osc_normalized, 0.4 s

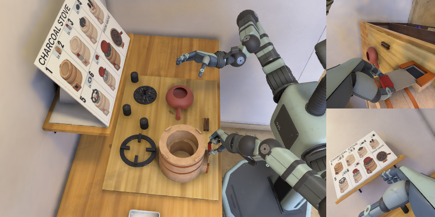R 476 -198 327, 76 65 0, 65 -75 12, 81, tips 13 -10 103, 18 89 104, 3 90 105, -11 90 102. L 433 37 138, 63 -5 -78, 23 97 13, 16, tips 13 -20 104, 13 -59 105, 5 -38 53, -9 -36 47. Base. Camera 694 575 1128, -9 -60 -80, -99 15 0

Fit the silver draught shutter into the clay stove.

[0.001, 0.005, 0.000, 0.000, 0.000, 0.000, -1.00, 0.000, 0.000, 0.000, 0.000, 0.000, 0.000, 0.000, 0.000, 0.000, 0.000, 0.000, 0.000, 0.000, 0.038, -0.041, -0.136, 0.045, 0.002, 0.99, 0.000, 0.000, 0.000, 0.000, 0.000, 0.000, 0.000, 0.000, 0.000, 0.000, 0.000, 0.000, 0.000, 0.000, 0.000]
